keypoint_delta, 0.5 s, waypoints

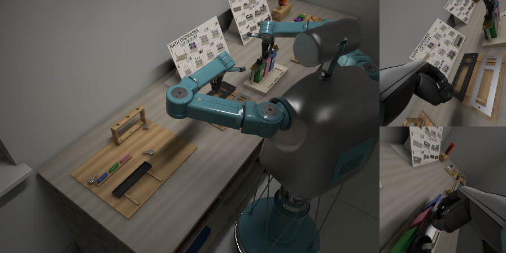R 425 973 1511, 1 100 0, 57 0 82, 30, tips 17 25 124, 25 68 126, 6 70 126. L 122 912 1155, 0 100 0, 31 0 -95, 25, tips 15 -28 124, 24 -68 125, 6 -68 124. Base. Camera 1139, 0 72 70, 100 -1 0

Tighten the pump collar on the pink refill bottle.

R501500500551500490446501506t499498500i500502500m500501500 L500500500496500514505500487t502481494i499510497m500509497 B500500500
